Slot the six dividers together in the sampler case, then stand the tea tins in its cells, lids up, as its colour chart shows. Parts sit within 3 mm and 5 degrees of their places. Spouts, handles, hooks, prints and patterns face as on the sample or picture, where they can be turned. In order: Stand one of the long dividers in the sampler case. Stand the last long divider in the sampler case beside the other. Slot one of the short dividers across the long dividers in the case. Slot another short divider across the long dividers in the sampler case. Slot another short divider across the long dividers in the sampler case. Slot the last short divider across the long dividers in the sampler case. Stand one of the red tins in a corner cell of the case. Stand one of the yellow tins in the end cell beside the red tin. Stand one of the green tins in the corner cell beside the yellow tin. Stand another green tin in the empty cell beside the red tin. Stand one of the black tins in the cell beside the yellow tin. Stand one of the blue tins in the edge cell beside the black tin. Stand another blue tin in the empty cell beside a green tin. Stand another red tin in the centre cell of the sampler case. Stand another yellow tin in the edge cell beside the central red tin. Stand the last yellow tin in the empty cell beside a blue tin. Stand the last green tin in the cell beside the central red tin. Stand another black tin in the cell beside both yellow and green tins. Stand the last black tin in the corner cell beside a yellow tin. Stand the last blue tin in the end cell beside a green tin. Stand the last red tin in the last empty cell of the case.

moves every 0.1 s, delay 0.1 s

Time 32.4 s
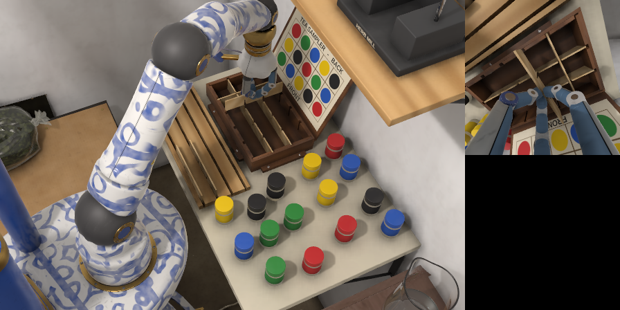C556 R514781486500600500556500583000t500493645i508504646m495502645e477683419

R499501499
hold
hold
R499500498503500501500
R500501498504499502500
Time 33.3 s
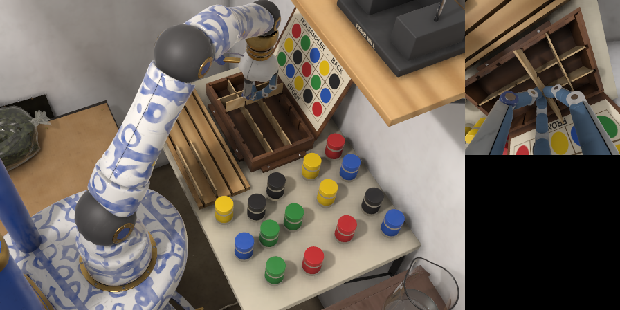C556 R514782486498600504555498583000t500493645i508504646m495502645e478683417

R499510499
R499513499
R499517499
R499519499i473485479
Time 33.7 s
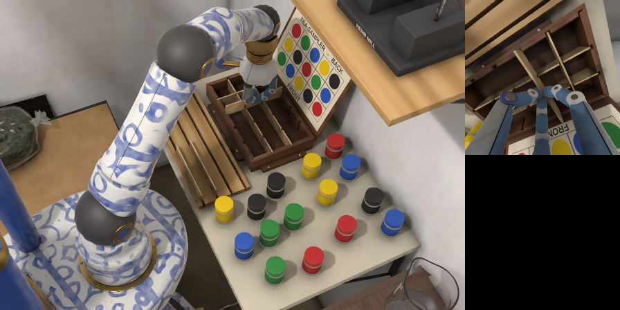C556 R514786486498600504555498583000t500493645i508504646m495502645e479684418

R499516499
R499510499m525487479
hold
hold
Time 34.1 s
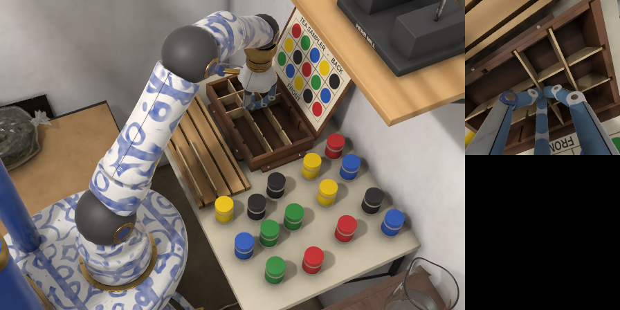C556 R514792486498600504555498583000t500493645i508505646m495502645e480686420

hold
Rt500510494i485491491m514493491
R499500499t500501500i499500500m501500500
Rt500499500i501500500m499500500
Rt500499500i501501500m499501500
Rt500498499i501501499m499501499
R499499499m499501499
R499492499i501500499
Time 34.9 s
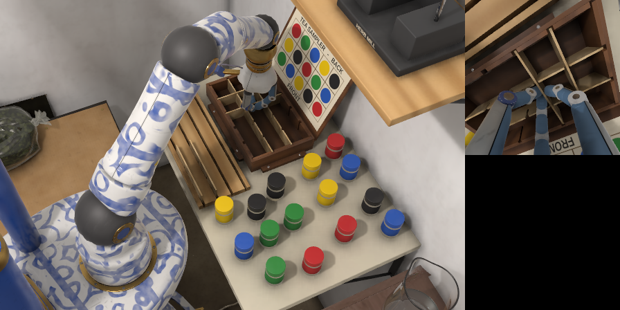C556 R514792486498600504555498583004t500490646i511506646m493502646e480686420

R498484497500501500500t500499500i502501500m497502500
R493478490500503500500t500496501i504502501m493505501
R486479479500507500500t500495501i503502501m494505501
R476485466499511500500t500496501
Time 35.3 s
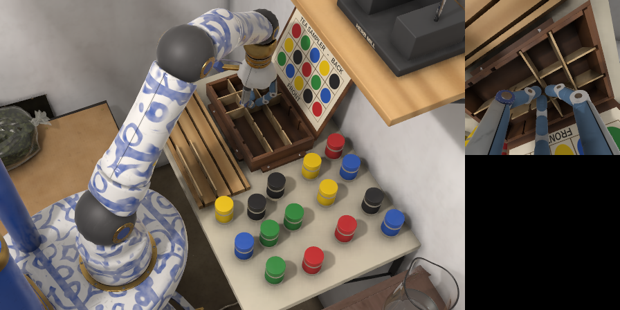C556 R513786485498600504557498582010t500488645i513507646m489505645e478683417

R470494456499515500500t500497501m498502501
R466499452499517500500
R466500451498517500500
R466500451498517500500
